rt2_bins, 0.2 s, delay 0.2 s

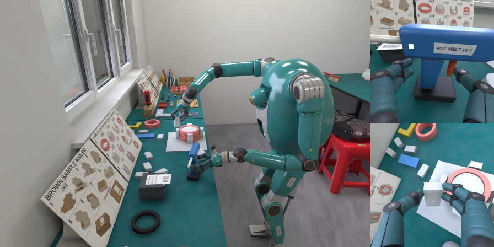R 607 -196 180, 39 -42 -82, -88 -42 -20, 33, tips 0 -23 146, 12 28 146, -12 25 147. L 511 196 86, 95 -19 -27, -19 -98 0, 78, tips 0 48 145, 12 -47 147, -12 -47 147. Base. Camera 534 1280 761, 1 -92 -39, -100 0 -4

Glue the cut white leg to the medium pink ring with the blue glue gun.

0 129 100 116 88 123 147 220 128 129 128 128 127 127 128 127 127 128 128 128 128 128 128 105 128 128 128 128 128 128 128 128 128 128 128 128
